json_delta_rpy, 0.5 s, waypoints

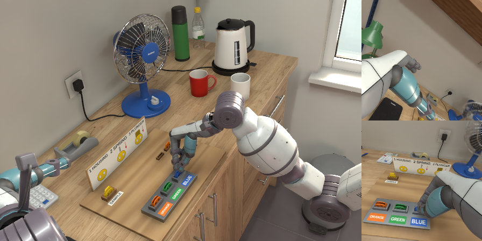R 739 -202 76, 13 39 -91, 94 -34 -2, 0, tips 22 50 153, 25 63 155, 9 54 88. L 813 241 457, 31 -87 -37, -94 -34 1, 119, tips 21 13 152, 30 -130 154, 6 -130 154. Camera 357 549 873, 35 -72 -60, -92 -38 -8

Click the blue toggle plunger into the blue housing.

{"right": {"position": {"x": 0.7, "y": -0.5, "z": 3.8}, "rotation": {"roll": 0.2, "pitch": 0.5, "yaw": -0.4}, "thumb": {"thumb_x": -0.2, "thumb_y": 5.8, "thumb_z": -1.8}, "index": {"index_x": 0.9, "index_y": -6.6, "index_z": -2.9}, "middle": {"middle_x": 0.0, "middle_y": -0.8, "middle_z": 1.0}}, "left": {"position": {"x": 1.4, "y": -0.8, "z": -0.2}, "rotation": {"roll": 0.1, "pitch": 0.2, "yaw": 0.1}}}
